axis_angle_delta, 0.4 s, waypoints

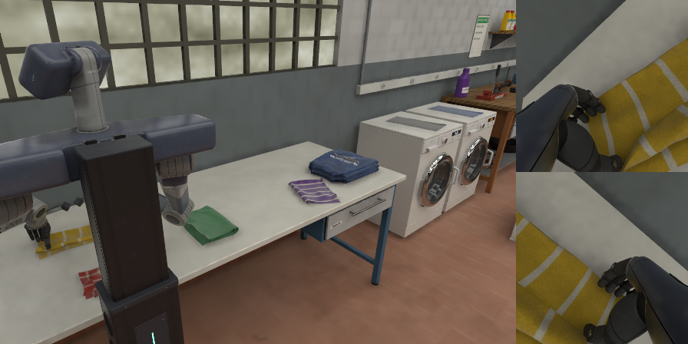R 584 -97 817, -2 0 -100, 100 -5 -2, 55, tips 15 12 124, 21 83 125, 4 82 125, -13 83 122, -28 85 109. L 587 119 817, -1 1 -100, -100 5 1, 67, tips 15 -8 125, 21 -87 126, 4 -92 125, -12 -87 122, -28 -89 109. Base. Camera -818 187 1611, 72 -57 -40, -62 -79 0

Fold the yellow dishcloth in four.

right position: -0.7 0.0 0.0; rotation: -0.44 0.90 0.04 0.1; gripper: 7.3; thumb: 0.0 -1.2 0.0; index: 0.0 1.1 0.0; middle: 0.0 1.2 0.0; ring: 0.0 1.1 0.0; little: 0.0 1.0 -0.2
left position: -0.6 0.0 -0.1; rotation: -0.27 0.96 -0.08 0.6; gripper: 8.2; thumb: 0.0 0.9 0.0; index: 0.0 -0.8 0.0; middle: 0.0 -1.0 0.0; ring: 0.0 -0.9 0.0; little: 0.0 -0.7 -0.2
